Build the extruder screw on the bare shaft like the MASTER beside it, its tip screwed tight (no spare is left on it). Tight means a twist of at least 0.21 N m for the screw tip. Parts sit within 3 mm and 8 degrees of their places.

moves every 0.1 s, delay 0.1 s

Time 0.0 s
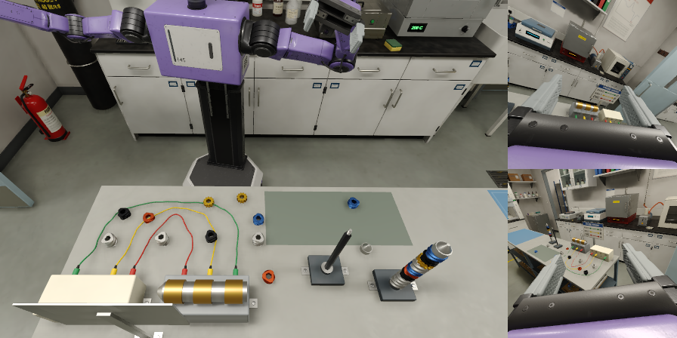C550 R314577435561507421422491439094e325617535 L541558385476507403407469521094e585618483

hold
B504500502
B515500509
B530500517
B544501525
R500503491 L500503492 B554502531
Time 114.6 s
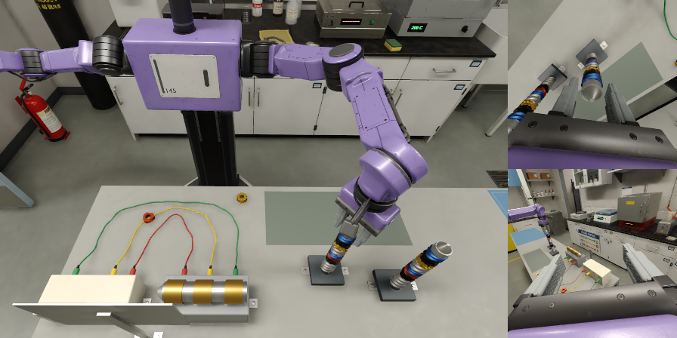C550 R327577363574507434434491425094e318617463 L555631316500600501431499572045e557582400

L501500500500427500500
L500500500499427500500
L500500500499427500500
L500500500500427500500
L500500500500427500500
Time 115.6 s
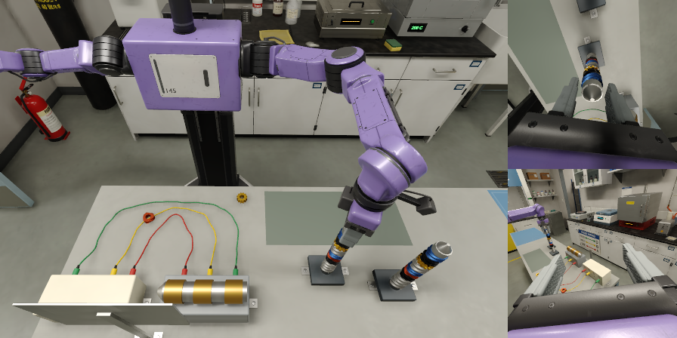C550 R327577363574507434434491425094e318617463 L555631316500600499466499406045e559584400

L500500501500427500500
L501500501500427500500
L501500500500427500500
L501500500500427500500
L500500500500427500500
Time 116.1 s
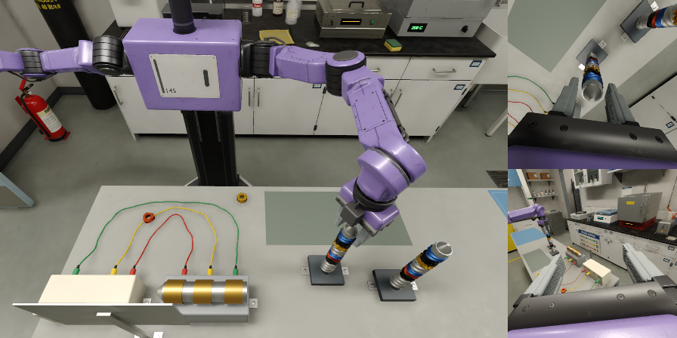C550 R327577363574507434434491425094e318617463 L555631316501600500561499421045e559586400

L500500500500430500500
L500500500500449500500
L500500500500471500500
hold
L500500500500496500460
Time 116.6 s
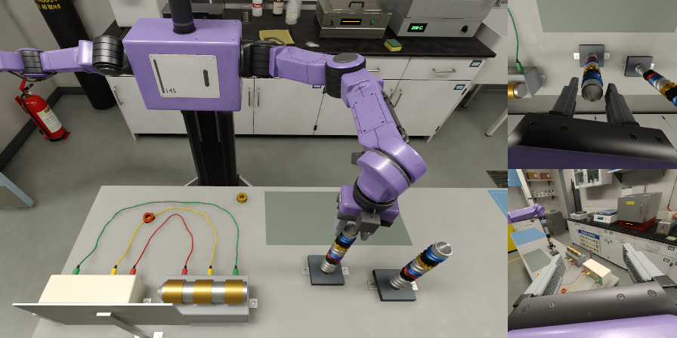C550 R327577363574507434434491425094e318617463 L555631316501600500599499483045e559587399

L500499500500499500460
L500499501500500500460
L500499500500501500490
L500499500500504500490
L500499500500523500490
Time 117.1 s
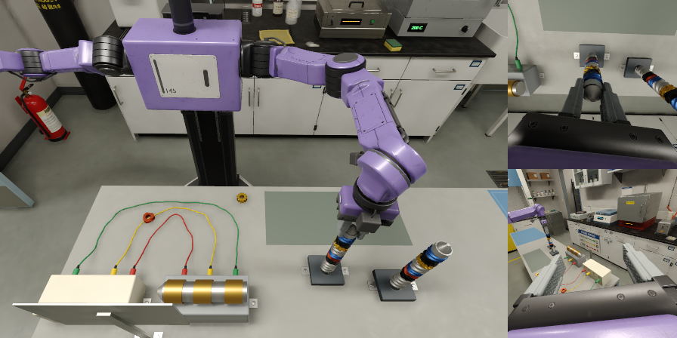C550 R327577363574507434434491425094e318617463 L555631316501600500599499485029e559587399

L500499500500544500500
L500499500500561500500
L500499500500569500500
L500499500500572500500
L500499500500573500500
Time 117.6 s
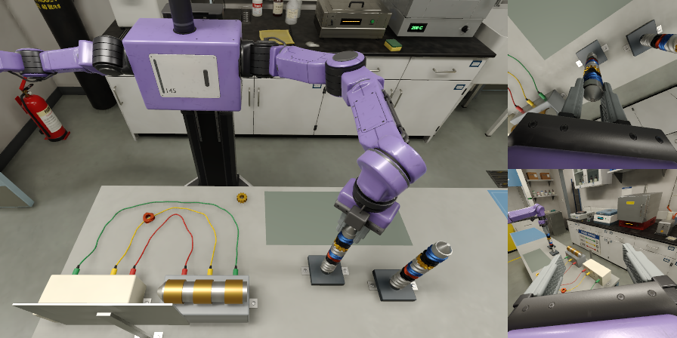C550 R327577363574507434434491425094e318617463 L555631316501600500568499427029e559586400

L500499500500573500500
L500499500500573500500
L500499500500573500500
L500499500500573500500
L500499500500573500500
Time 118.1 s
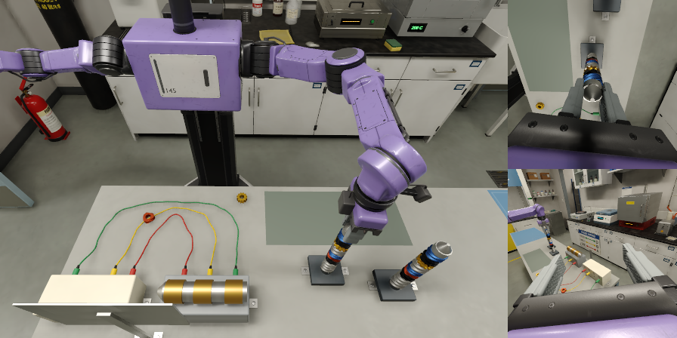C550 R327577363574507434434491425094e318617463 L555631316500600499474499403029e559585400

L500499500500573500500
L500499500500573500500
L500499500500574499500
L500499500500574499500
L500499500500574499500
